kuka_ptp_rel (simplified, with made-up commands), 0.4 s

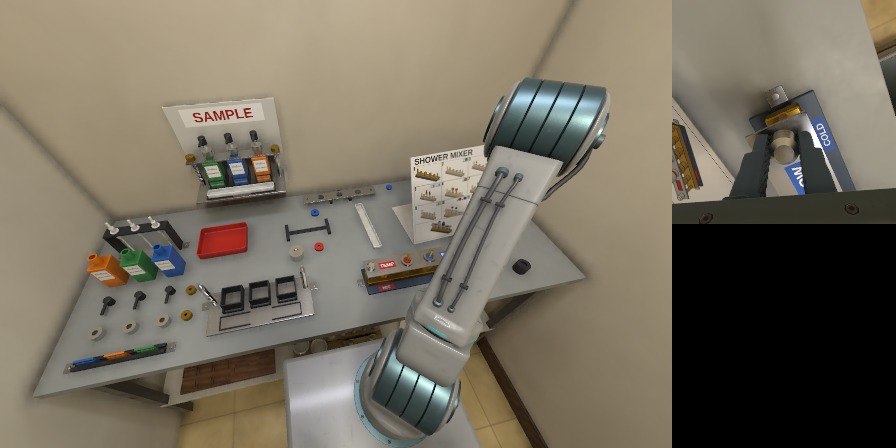R joints 42 31 -8 113 7 36 57, 373 -344 98, 0 0 -100, -94 34 0, 24. Torso joints 547. Base. Head -12 49. Camera 0 134 736, 65 -13 -75, -20 -98 0

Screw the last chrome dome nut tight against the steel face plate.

PTP_REL {A1 -9.79, A2 1.50, A3 -12.23, A4 -0.19, A5 10.90, A6 1.51, A7 37.55}
GRIP(0.2)
